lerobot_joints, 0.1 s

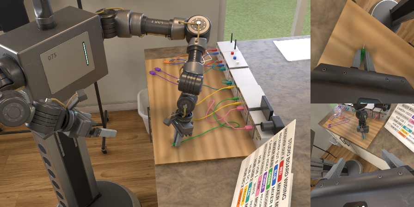R joints -44 130 45 129 -16 23 94, 433 -143 358, 4 75 -66, 100 -6 0, 110. L joints 88 33 -118 102 -53 3 -140, 466 201 26, -11 -21 -97, -89 46 0, 11. Torso joints 866. Base. Camera 1078 -602 1028, -52 59 -62, 77 63 -6
{"right_j1.pos": -43.6, "right_j2.pos": 130.0, "right_j3.pos": 45.4, "right_j4.pos": 128.6, "right_j5.pos": -15.8, "right_j6.pos": 23.4, "right_j7.pos": 93.9, "right_grip.pos": 100, "left_j1.pos": 88.3, "left_j2.pos": 33.0, "left_j3.pos": -118.0, "left_j4.pos": 102.5, "left_j5.pos": -53.0, "left_j6.pos": 3.3, "left_j7.pos": -140.1, "left_grip.pos": 10, "t1.pos": 866.0, "forward.pos": 0.0, "left.pos": 0.0, "turn_left.pos": 0.0}

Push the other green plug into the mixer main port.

{"right_j1.pos": -43.5, "right_j2.pos": 130.0, "right_j3.pos": 45.4, "right_j4.pos": 128.7, "right_j5.pos": -15.8, "right_j6.pos": 23.4, "right_j7.pos": 93.9, "right_grip.pos": 100, "left_j1.pos": 88.9, "left_j2.pos": 33.2, "left_j3.pos": -117.8, "left_j4.pos": 103.1, "left_j5.pos": -53.5, "left_j6.pos": 3.6, "left_j7.pos": -139.6, "left_grip.pos": 7, "t1.pos": 866.0, "forward.pos": -0.1, "left.pos": 0.0, "turn_left.pos": 0.0}
